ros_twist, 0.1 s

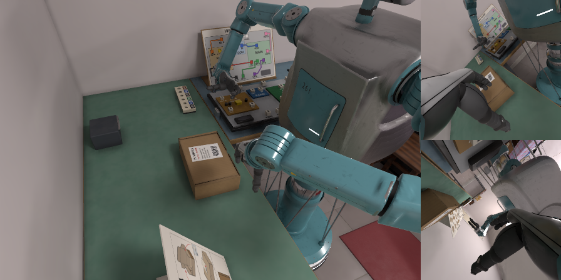R 307 -313 196, 78 60 19, -61 79 -1, 94, tips 15 -8 124, 21 102 125, 4 101 125. L 415 115 210, 0 0 -100, 13 99 0, 89, tips 15 5 125, 21 -100 126, 4 -100 126. Base. Camera 682 481 728, -29 -68 -67, -93 37 1

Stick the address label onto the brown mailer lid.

right_twist: {linear: {x: -0.009, y: -0.007, z: 0.007}, angular: {x: 0.00, y: 0.00, z: 0.00}}
right_gripper: {position: 0.096}
right_thumb: {thumb_x: 0.000, thumb_y: 0.000, thumb_z: 0.000}
right_index: {index_x: 0.001, index_y: 0.025, index_z: -0.011}
right_middle: {middle_x: 0.000, middle_y: 0.000, middle_z: 0.000}
left_twist: {linear: {x: -0.004, y: 0.012, z: 0.004}, angular: {x: 0.00, y: 0.00, z: 0.00}}
left_gripper: {position: 0.096}
left_thumb: {thumb_x: 0.000, thumb_y: 0.000, thumb_z: 0.000}
left_index: {index_x: 0.000, index_y: 0.000, index_z: 0.000}
left_middle: {middle_x: 0.000, middle_y: 0.000, middle_z: 0.000}
cmd_vel: {linear: {x: 0.000, y: 0.000}, angular: {z: 0.00}}
